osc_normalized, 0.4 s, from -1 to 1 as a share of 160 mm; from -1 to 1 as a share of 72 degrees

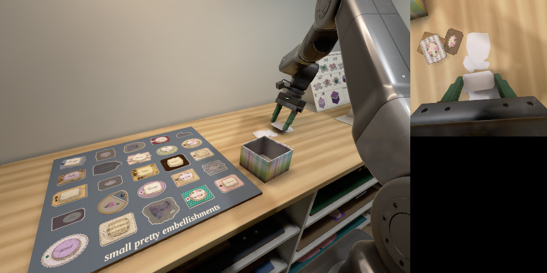R 598 -359 38, 4 35 -93, 100 -9 1, 65. Base. Camera 85 276 403, 77 -41 -49, -48 -88 -1

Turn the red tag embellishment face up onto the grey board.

[-0.010, 0.115, 0.107, -0.068, 0.008, 0.009, -0.15, 0.000, 0.000, 0.000]
